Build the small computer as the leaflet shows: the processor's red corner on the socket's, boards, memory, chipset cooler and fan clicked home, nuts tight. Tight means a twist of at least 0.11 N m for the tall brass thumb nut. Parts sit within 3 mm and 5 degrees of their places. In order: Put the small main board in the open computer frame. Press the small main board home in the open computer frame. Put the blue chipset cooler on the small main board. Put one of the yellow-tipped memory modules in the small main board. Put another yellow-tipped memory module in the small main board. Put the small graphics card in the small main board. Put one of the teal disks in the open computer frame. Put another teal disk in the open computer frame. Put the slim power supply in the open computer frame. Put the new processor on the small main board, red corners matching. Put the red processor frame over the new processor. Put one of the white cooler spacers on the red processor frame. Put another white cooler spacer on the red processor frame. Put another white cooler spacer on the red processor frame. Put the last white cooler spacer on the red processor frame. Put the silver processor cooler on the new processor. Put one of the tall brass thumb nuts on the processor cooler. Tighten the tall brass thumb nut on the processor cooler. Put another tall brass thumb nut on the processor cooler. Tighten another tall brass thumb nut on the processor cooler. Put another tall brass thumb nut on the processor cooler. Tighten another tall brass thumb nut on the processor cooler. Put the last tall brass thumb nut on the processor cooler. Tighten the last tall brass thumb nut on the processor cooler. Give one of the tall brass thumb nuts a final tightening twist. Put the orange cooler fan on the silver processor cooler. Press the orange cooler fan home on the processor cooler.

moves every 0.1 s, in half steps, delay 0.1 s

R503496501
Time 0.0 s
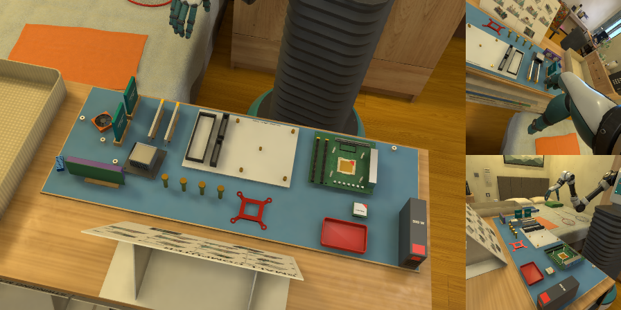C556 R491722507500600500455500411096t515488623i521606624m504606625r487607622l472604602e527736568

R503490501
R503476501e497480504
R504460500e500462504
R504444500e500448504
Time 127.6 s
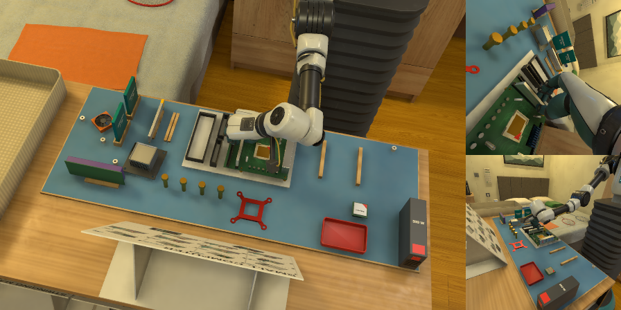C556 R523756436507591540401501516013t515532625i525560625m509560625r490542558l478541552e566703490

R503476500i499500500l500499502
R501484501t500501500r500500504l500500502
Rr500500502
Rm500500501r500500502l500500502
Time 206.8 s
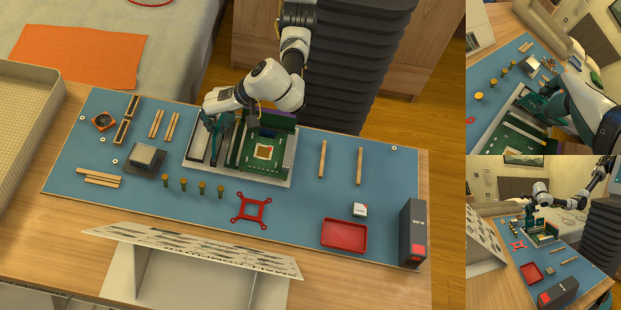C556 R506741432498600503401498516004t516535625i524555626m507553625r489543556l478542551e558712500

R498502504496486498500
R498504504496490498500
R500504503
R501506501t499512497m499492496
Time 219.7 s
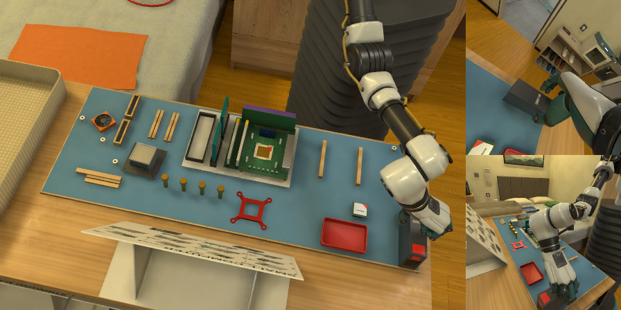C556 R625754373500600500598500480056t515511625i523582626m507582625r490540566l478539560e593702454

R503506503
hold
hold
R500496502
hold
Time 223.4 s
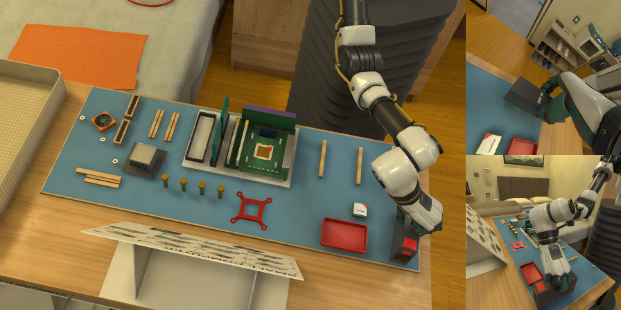C556 R617749375500600500593500463034t515523624i523572625m506572625r490542556l478542551e585710460

R439480511500540500500
R439482511500540500500
R439482511500540500500
R441482510500540500500
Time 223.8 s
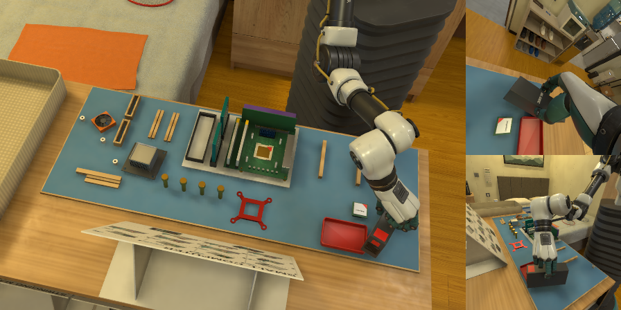C556 R604747376500600500579500438034t515523624i523572625m506572625r490542556l478542551e575716467

R439482513500540502500
R437482513498540500500
R437482513498540500500
R439482511500540500500
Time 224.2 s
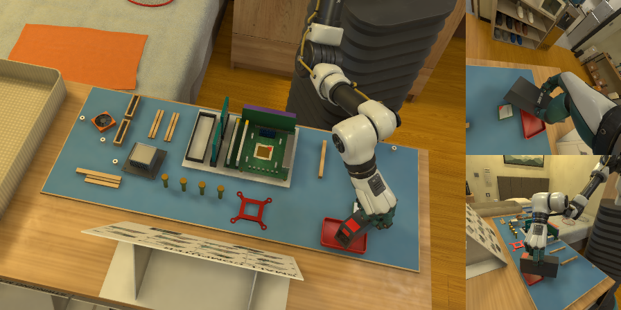C556 R589744378500600499555499416034t515523624i523572625m506572625r490542556l478542551e566719473

R439482511500540500500t502530490r500501500
R439484511500540502500
R439484513500540502500
R441484510500540500500
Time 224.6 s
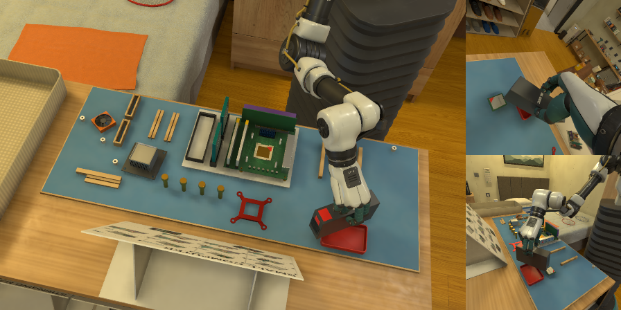C556 R578743380500600500532500405034t515523624i523572625m506572625r490543556l478542551e557719478

R439484511500540500500
R439484513500540500500
R439484513500538500500
R437484513500540502500
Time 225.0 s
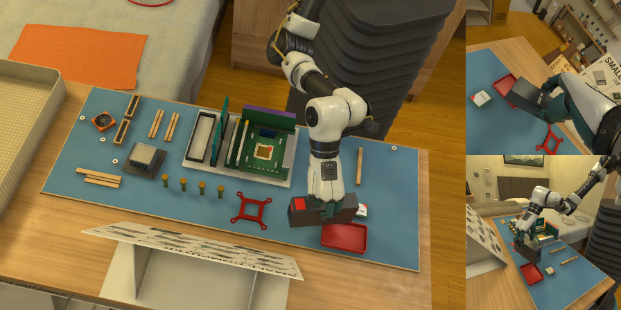C556 R565741381501600500504500400034t515523624i523572625m506572625r490543556l478542551e549718481

R437484511500540502500
R439486511500540500500
R439486511500540500500
R439486513500540502500
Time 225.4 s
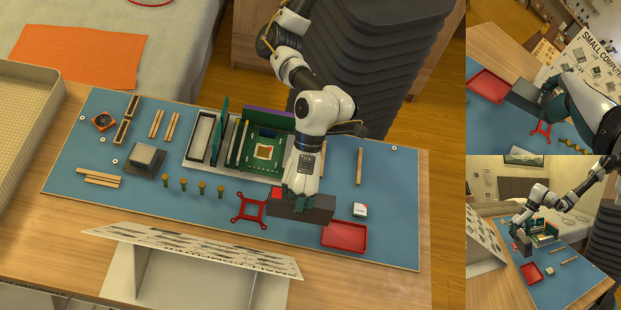C556 R552740383501600500476500403034t515523624i523572625m506572625r490543556l478542551e543715483

R439486513500540502500
R439486513500540502500
R439484513500540500500
R439484511498540500500
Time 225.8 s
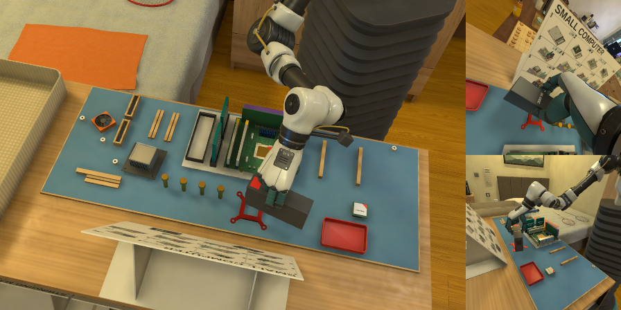C556 R538739385501600500447500415034t515523624i523572625m506572625r490543556l478542551e538712483

R437486511498540500500
R439488513500540502500
R439488513500540502500
R441486510500540500500
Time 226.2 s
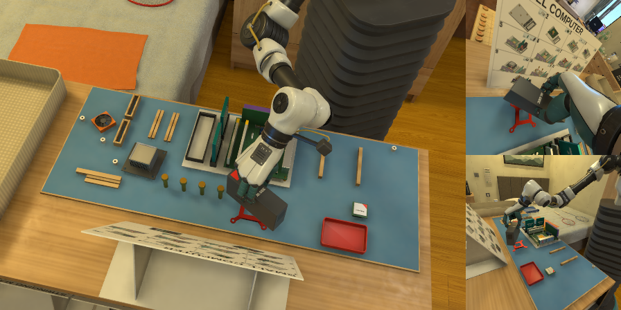C556 R526738387500600500427500431034t515523624i523572625m506572625r490543556l478542551e535709482

R439488513500540500500
R439490513500540502500
R441494512500538502500
R457494509500530500500
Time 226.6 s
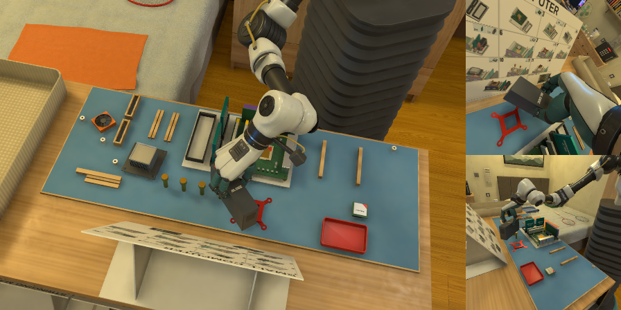C556 R513738388500600500411500455034t515523624i523572625m506572625r490543556l478542551e534706479

R473496508500520500500
R489494506
hold
hold
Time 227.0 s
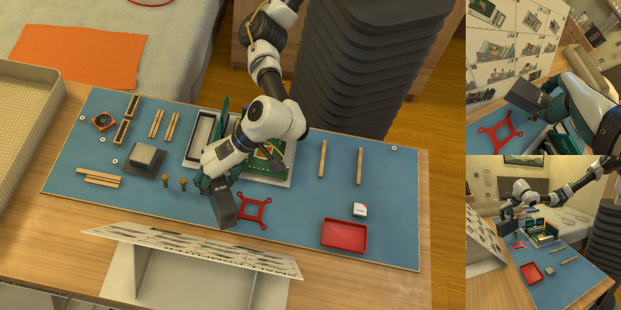C556 R508739389501600500406501466034t515523624i523572625m506572625r490543556l478542551e534705478

hold
B499502495
R500492502 B495507481
B491513464
